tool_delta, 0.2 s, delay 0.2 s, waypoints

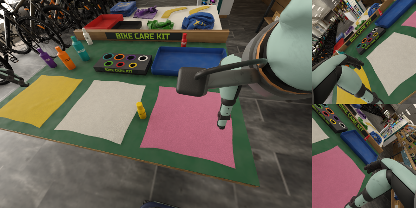R 104 184 144, 0 100 0, 21 0 98, 81, tips 13 -10 103, 18 89 104, 3 89 105. L -368 184 183, 6 100 -1, -19 0 -98, 81, tips 13 10 103, 18 -89 104, 3 -90 105. Base. Camera 360, -7 79 61, 100 8 0

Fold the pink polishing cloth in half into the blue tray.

R481519529500500500499t500505501i500496501m500498500 L501500500500501500500 B500499500
